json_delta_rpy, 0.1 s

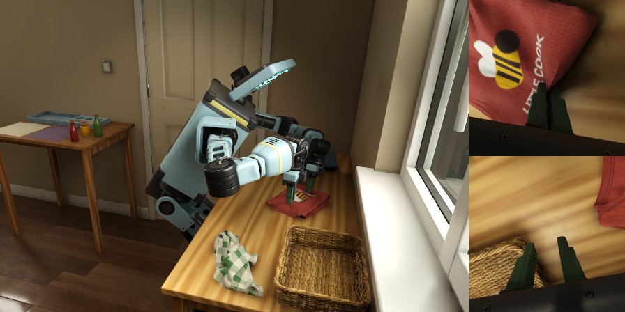R 339 -404 918, 0 -1 -100, 38 92 -1, 29. L 478 -97 800, -19 -28 -94, 52 78 -34, 4. Base. Camera 141 -1498 1508, -1 93 -37, 100 2 3

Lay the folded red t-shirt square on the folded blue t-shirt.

{"left": {"position": {"x": 9.8, "y": 4.0, "z": 0.1}, "rotation": {"roll": -0.1, "pitch": 0.2, "yaw": -1.5}, "grip": 0.00}}
